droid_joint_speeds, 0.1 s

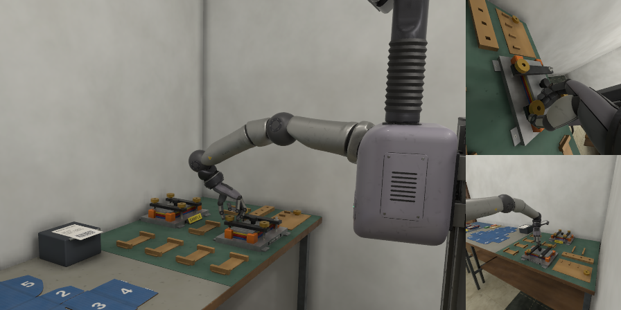R joints 103 24 15 42 142 96 -24, 507 -362 920, 0 0 -100, -96 -30 0, 31, tips 13 18 104, 20 61 105, 5 62 105, -8 34 55. Torso joints 809. Base. Camera 106 853 1307, 31 -94 -15, -95 -31 2

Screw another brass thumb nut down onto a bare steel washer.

[-0.03, 0.08, -0.02, -0.07, -0.04, 0.00, -0.10, 0.76, 0.005, 0.066, -0.011, 0.001, -0.037, -0.005, 0.005, -0.026, -0.005, -0.002, -0.002, -0.009, 0.000, 0.000, 0.000, 0.00]
